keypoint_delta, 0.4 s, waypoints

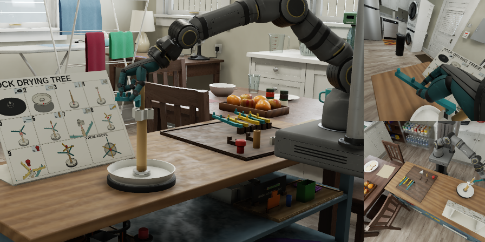R -129 241 1374, -16 89 -43, -96 -4 28, 0, tips 13 31 103, 13 50 104, 6 37 53. Base. Camera 495, 0 21 98, 100 -2 0

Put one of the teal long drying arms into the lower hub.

R503506500494500501502500499t501513496i502487495m500500500 B500499500
